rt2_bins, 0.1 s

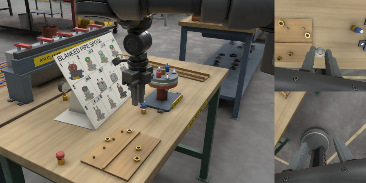R 426 -329 318, 0 0 -100, -27 -96 0, 57. L 465 322 119, 0 0 -100, 22 -98 0, 23. Base. Camera -201 807 541, 73 -53 -42, -59 -81 0

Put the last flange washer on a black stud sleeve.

0 128 128 128 128 128 128 122 140 114 134 128 128 128 213 128 128 128
